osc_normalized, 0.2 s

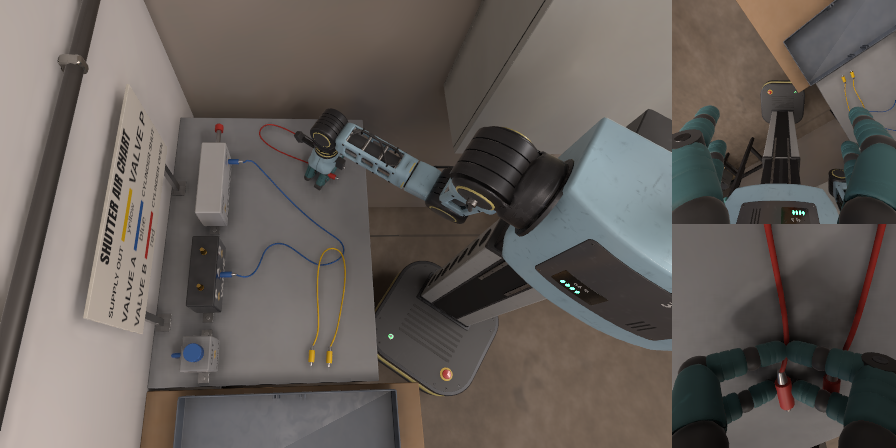R -8 -560 852, 0 -3 -100, -100 -2 0, 0, tips 19 -5 109, 19 9 109, -19 14 108, -19 -14 108. L 411 -11 1365, 0 0 -100, 0 -100 0, 112, tips 19 66 131, 19 -66 131, -19 -66 131, -19 66 131. Base. Camera 444 -291 1847, -33 -15 -93, -56 83 6

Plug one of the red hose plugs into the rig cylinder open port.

[0.000, 0.000, 0.000, 0.000, 0.000, 0.000, 1.00, 0.000, 0.061, -0.069, 0.000, -0.080, -0.113, 0.000, -0.091, -0.100, 0.000, 0.086, -0.100, 0.000, -0.004, 0.000, 0.000, 0.000, 0.000, -1.00, 0.000, 0.000, 0.000, 0.000, 0.000, 0.000, 0.000, 0.000, 0.000, 0.000, 0.000, 0.000, 0.000, 0.000, 0.000]
